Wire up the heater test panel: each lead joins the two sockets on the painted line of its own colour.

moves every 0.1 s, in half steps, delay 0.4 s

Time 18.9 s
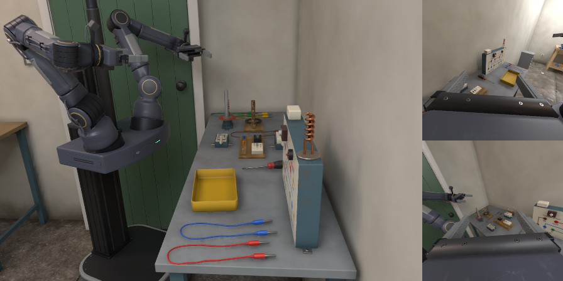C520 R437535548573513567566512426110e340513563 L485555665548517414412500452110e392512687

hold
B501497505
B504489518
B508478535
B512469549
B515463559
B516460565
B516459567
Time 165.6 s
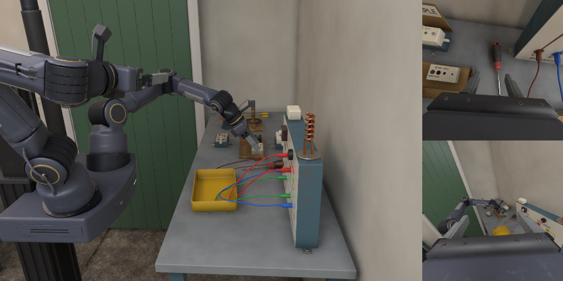C520 R458535459541513590590512457110e363513435 L538634583558581496494500400060e444573634

L503516503
L500502500
hold
hold
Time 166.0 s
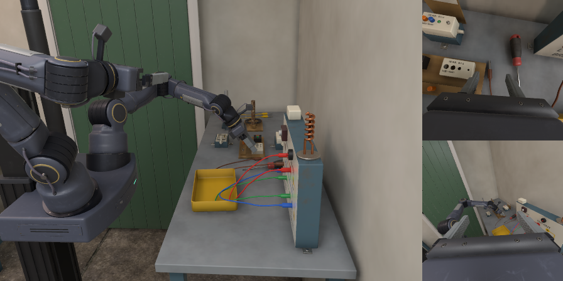C520 R458535459541513590590512457110e363512435 L539643593557582497495499400060e441578637

hold
hold
L499498497
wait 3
L496506499500502500486
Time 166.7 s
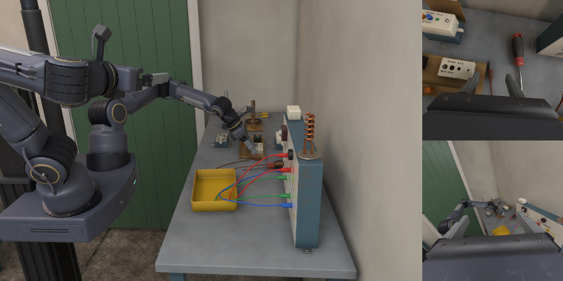C520 R458535459541513590590512457110e363512435 L539644593557582497495500400060e442578636

L496516499500504500472
L496520499500504500500
L496520499500504500460
L496518499501504498500
L496514499
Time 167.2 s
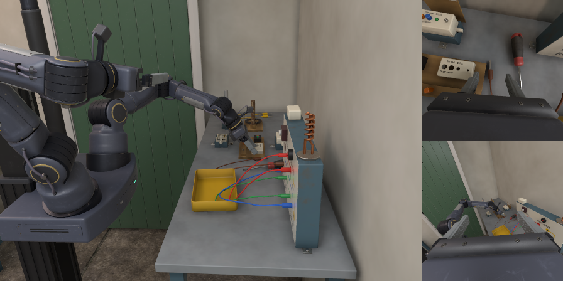C520 R458535459541513590590512457110e363512435 L539645592557582496494500400060e442579637

L496508499500502500500
hold
hold
hold
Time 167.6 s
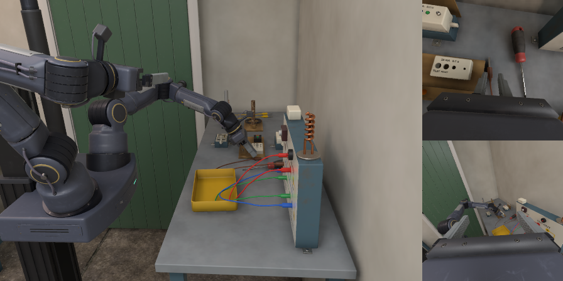C520 R458535459541513590590512457110e363512435 L538649592558582495491500400020e441582637

L497506501
L497514503
L501516503
L508514501
L516508497
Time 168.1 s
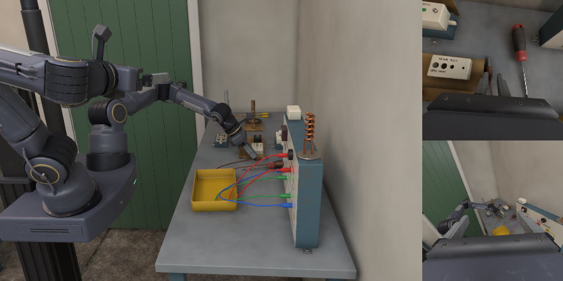C520 R458535459541513590590512457110e363512435 L538650592557582494491500400020e441582637

L518502498e516512491
Le508510496
Re500496500 L503496499
hold
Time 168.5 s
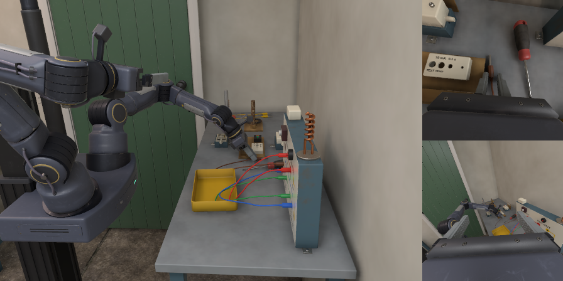C520 R458535459541513590590512457110e363512435 L540654593557582494491500400020e443585636

L499500497500500500480
hold
hold
hold
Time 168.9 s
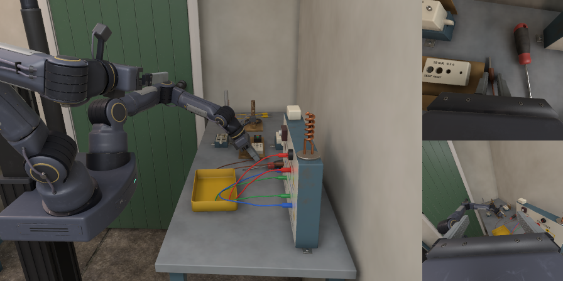C520 R458535459541513590590512457110e363512435 L542654592557582495491500400020e444586636

hold
hold
L497498501500500500510
L497498501500500500506
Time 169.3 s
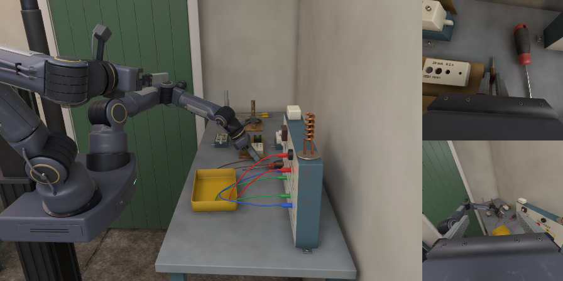C520 R458535459541513590590512457110e363512435 L542654592557582495491500400013e444586635

L498498499
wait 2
L498496499
L503496499
L510498497
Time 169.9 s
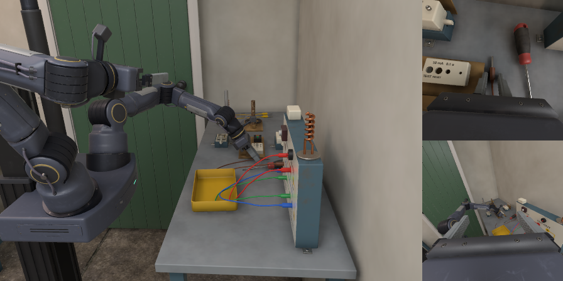C520 R458535459541513590590512457110e363512435 L542654592557582495491500400023e444586635

L511502498
hold
L500498500
L498496499500500500481
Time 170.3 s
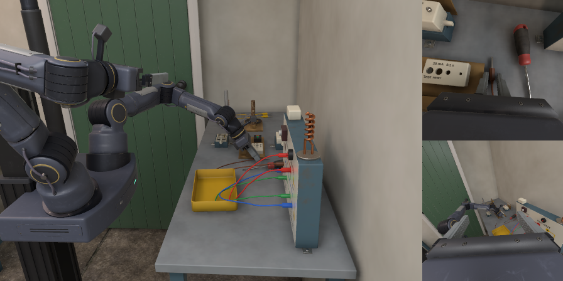C520 R458535459541513590590512457110e363512435 L543654592557582495491500400019e445586635

hold
hold
hold
hold
hold
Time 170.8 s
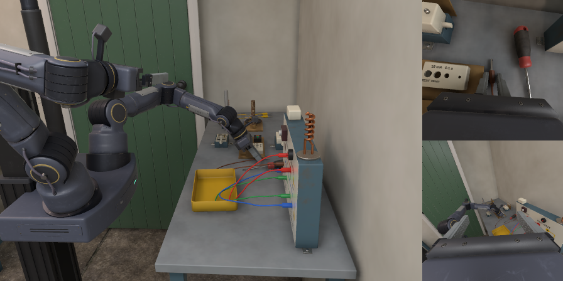C520 R458535459541513590590512457110e363512435 L544654592557582495491500400019e446586635

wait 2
L496472499
L494444500
L491418497
L489408488e487446502
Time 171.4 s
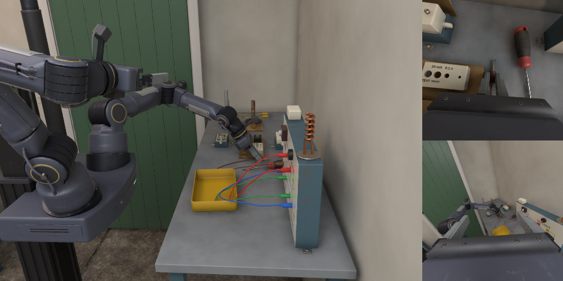C520 R458535459541513590590512457110e363512435 L544654592557582495491500400013e446586635

L488412462e501452492
L489432433e520460479
L492450413500502500500e533468471
L492462400e541478465
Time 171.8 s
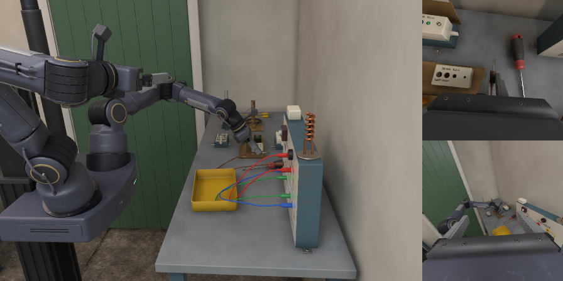C520 R458535459541513590590512457110e363512435 L543641591557582495491500400013e444576635

L491470396e548482457
L490472397500502500500e550484452
L490472397e549486449
L490472397e551488443
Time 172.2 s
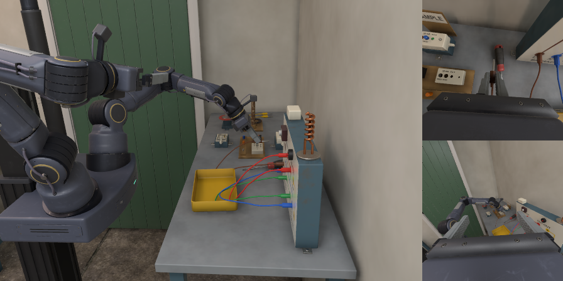C520 R458535459541513590590512457110e363512435 L541627576557582494490500400013e450569629

L491474402e547488442
L494474405500502500500e546490440
L508480427
L526486456
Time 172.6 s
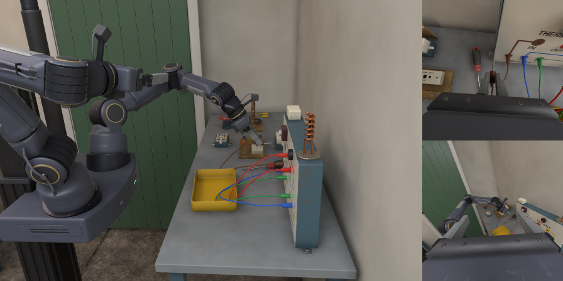C520 R458535458541513590590512457110e363513435 L539622554557582494489500401013e461566618

L530494479
L530498493
L528498499
L523498499
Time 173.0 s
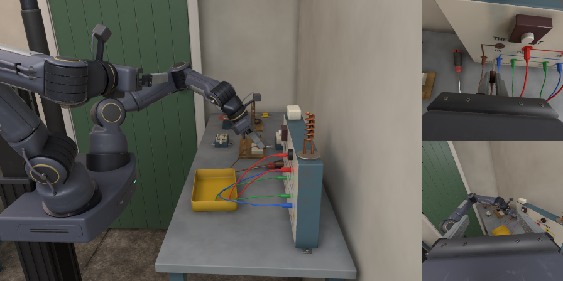C520 R458535458541513590590512457110e363512435 L540617536557582493488500401013e469564607

L513498498
hold
hold
hold
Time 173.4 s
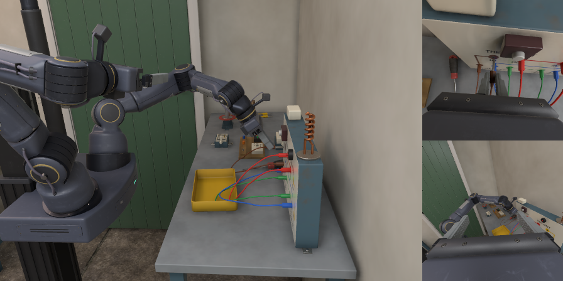C520 R458535458541513590590512457110e363512435 L547617534556582493488500401013e471566603

L510498497499502497500
L520498496499502496500
L525498496499500496500
L527498494499500496500
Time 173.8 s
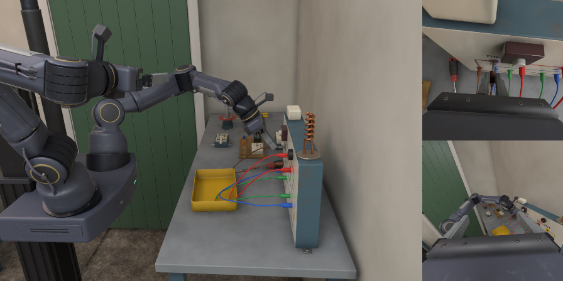C520 R458535458541513590590512457110e363512435 L548617534556582494489500401013e472566603

L529498495
L529498495498502493500
L520498496
L516498497
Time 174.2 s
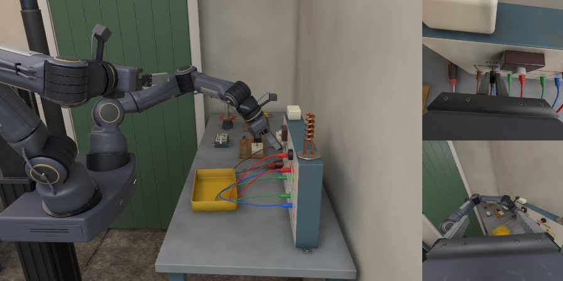C520 R458535459541513590590512457110e363512435 L553617533558581494489500401013e473567600

hold
hold
L505498497499500497500e502508501
L496498499499500502500
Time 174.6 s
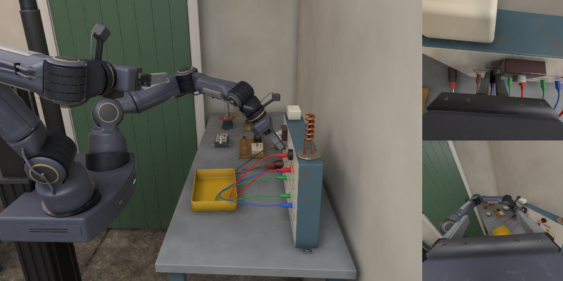C520 R457534459541513590590512457110e363512435 L555617533558581493488500401013e474567599

L494496498
L494498498
hold
hold
L494498498499502502515
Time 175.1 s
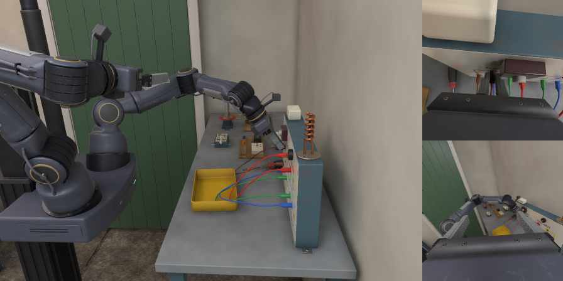C520 R458535458541513590590512457110e363512435 L555617533557582494489500401013e474568600

hold
L494498498500500500500
hold
hold
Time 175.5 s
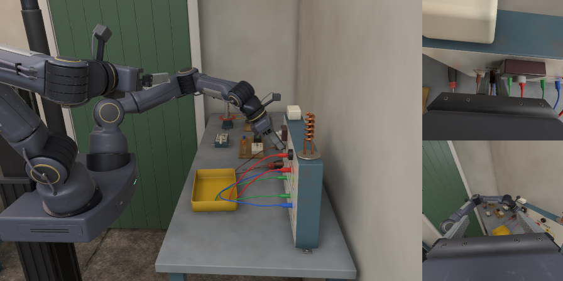C520 R458535458541513590590512457110e362512435 L555617533557582494489500401013e474568600

hold
hold
hold
hold
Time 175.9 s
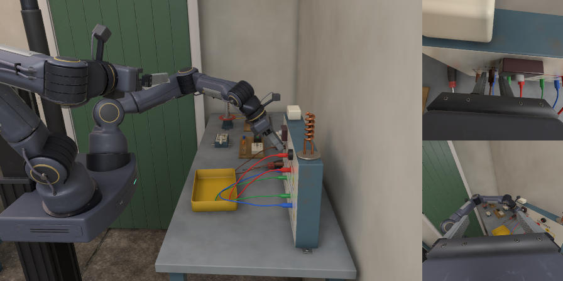C520 R458535458541513590590512457110e362512435 L554617533557582493488500401028e474568600

hold
hold
L497498503
hold
L499498502
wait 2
L485482501
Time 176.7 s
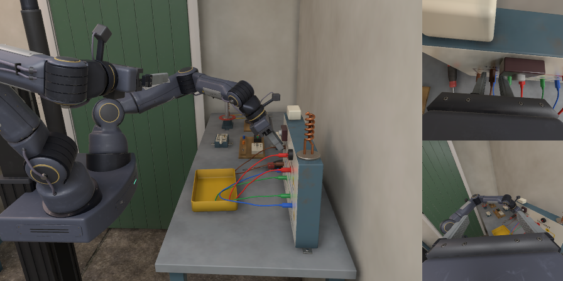C520 R458535458541513590590512457110e362512435 L554617533557582493488500401028e474568600

L470462507
L459450528
L453452552
L459470577e450484566
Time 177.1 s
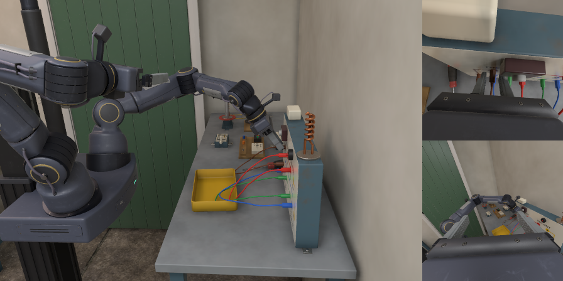C520 R458535458541513590590512457110e363512435 L553616533557582493488500401028e473567600

L466490594
L470498602
L472494602500498500503
L472492600499486504500e438490551
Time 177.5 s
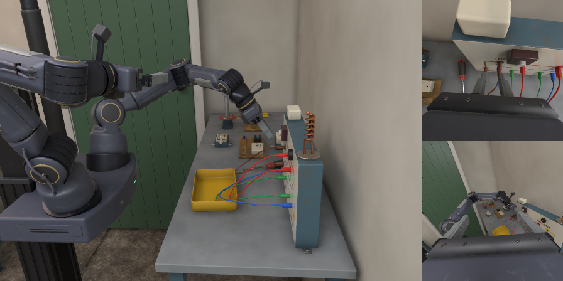C520 R458535458541513590590512457110e363512435 L544607544557582494488500401028e465560611

L471490604496472505504e442486541
L469488604496466505500e444482534
L468484607498464506500e444478528
L468484605498464506500e446478522
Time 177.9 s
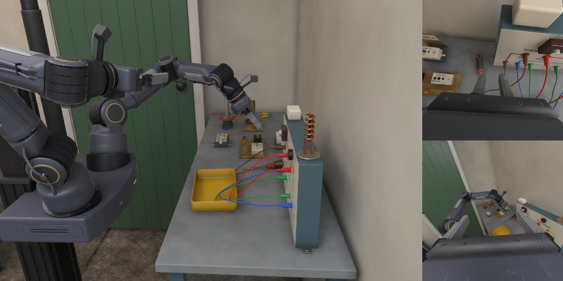C520 R458535459541513590590512457110e363513435 L538606566557582495493499400028e450558625

L469484604496464505503e450480517
L469484604496464505500e451482515
L467484603498466506500e454482512
L467484603498466506500e459484509
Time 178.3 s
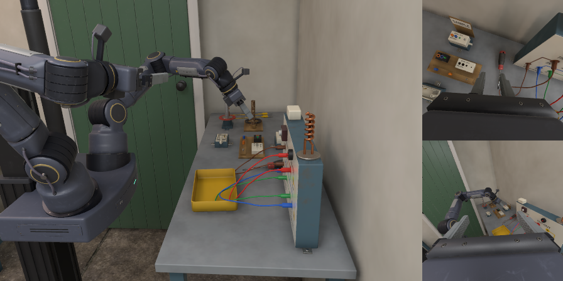C520 R458535459541513590590512457110e363512435 L532603589553584508519497402032e438554631

L467484605496464505503e461486508
L467484603496464505500e466488506
L467484603498464506500e472490503
L467484599498466506500e478492501
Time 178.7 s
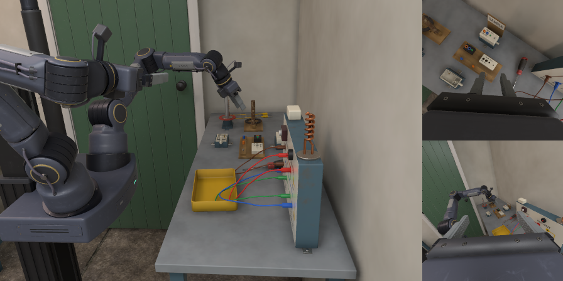C520 R458535459541513590590512457110e363512435 L525600612546587519544496410035e427550634

L465484602498466506504e482492502
L467484603498464506500e487494502
L469484599496464505500e496498501
L467484599496466505500e500502500
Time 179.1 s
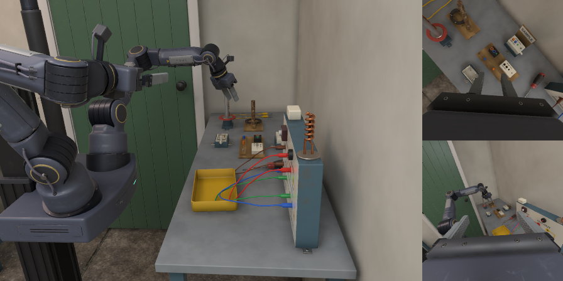C520 R458535459541513590590512457110e363513435 L518597634536589527566496425038e420548635

L466484600498466506503e506504500
L467484597498466506500e511508499
L470484587499468504500
L475488568499476504500
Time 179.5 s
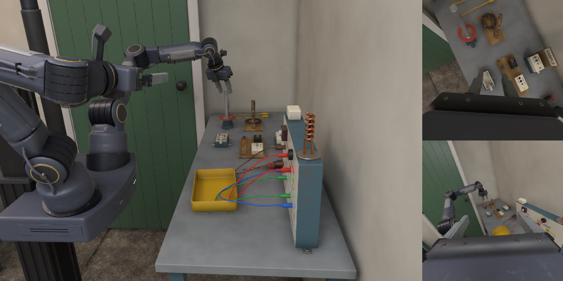C520 R458535459541513590590512457110e363512435 L511593657524591532584497446042e419548636

L482490547501484503500
L491494520502492501500
hold
L498498499500500500500
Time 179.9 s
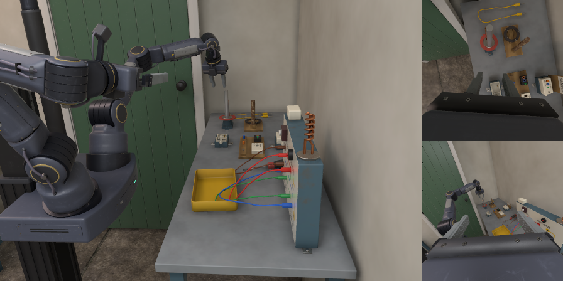C520 R458535459541513590590512457110e363512435 L505591676513593535594499466045e422549635

hold
L499498497
hold
hold
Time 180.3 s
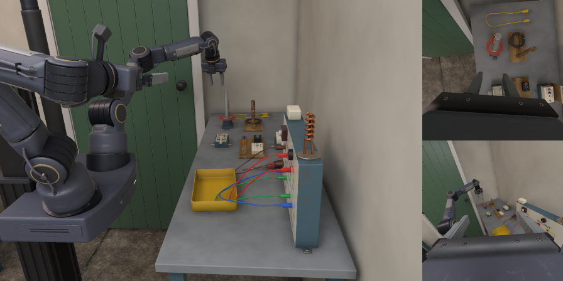C520 R458535459541513590590512457110e363512435 L504590679512593536595500470045e423550635

L499496497
L499496496
hold
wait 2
B500503500
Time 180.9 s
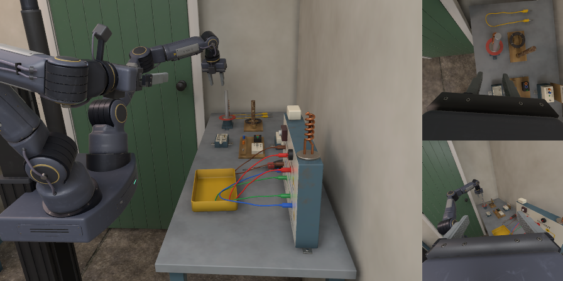C520 R458535459541513590590512457110e363512435 L504590678512593536595500470045e423550635

B500511500
B500522499
B500534499
B500545498
B499553498
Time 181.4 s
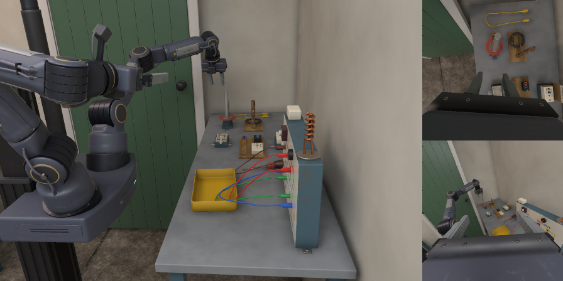C520 R458535459541513590590512457110e363512437 L504590679512593536595500469045e424550637

L497500501 B499560498
B500562498
B500565498
B500563498
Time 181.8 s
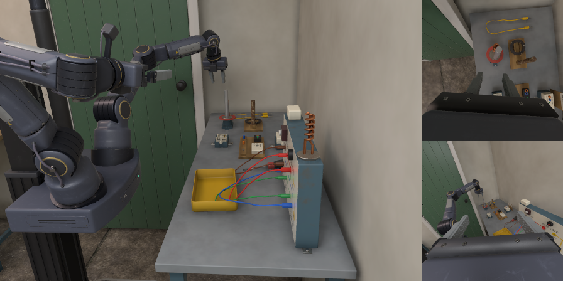C520 R459535475542513590589512457110e364512456 L506590694512593536595500469045e426550655

B500562498
B500556498
B499550498
B499539499
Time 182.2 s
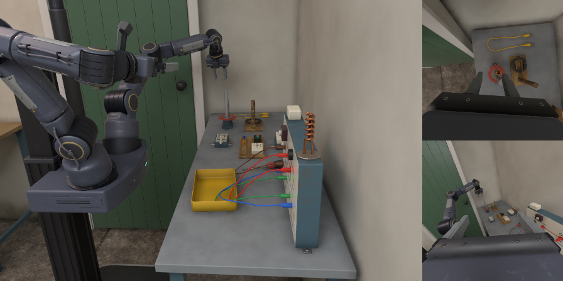C520 R462535502542513590589512456110e367512484 L510590721512593536595500469045e429550683

B500530499
B500518499
hold
hold
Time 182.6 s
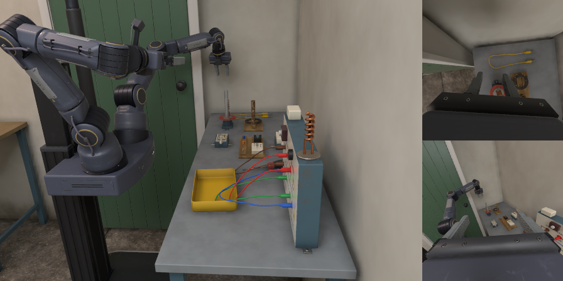C520 R464535526543513589589512456110e369512505 L514591744512593535595500468045e432549704

hold
hold
hold
hold
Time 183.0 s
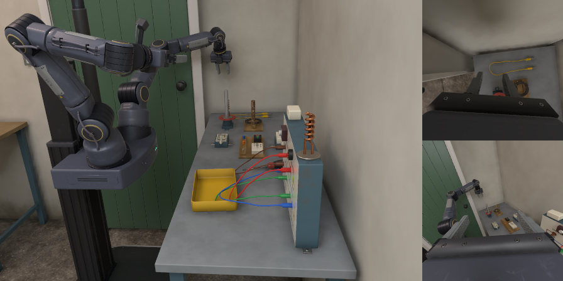C520 R465535532543513589589512456110e369512510 L515590750512593535595500468045e433549709

hold
L498500499
L497520503
L496544507500500500504
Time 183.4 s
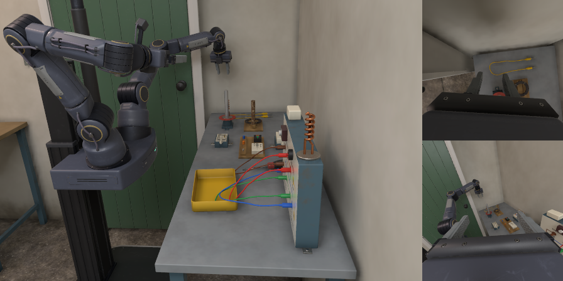C520 R465535532543513589589512456110e369512510 L515590750512593535595500468045e433550709

L496568511
L497588516
L497596514
L496602511500500500494
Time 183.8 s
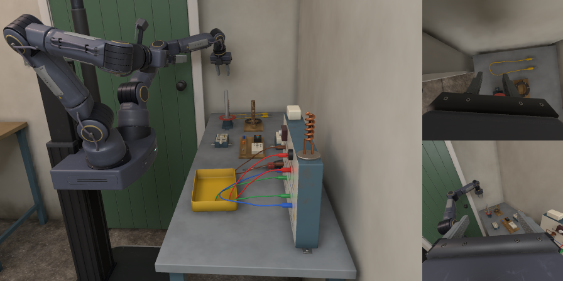C520 R465535532543513589589512456110e369512510 L514595751512593535595500468045e432551710

L497602508
L496604505500500500489e499552516
L497594503e499554515
L497584503
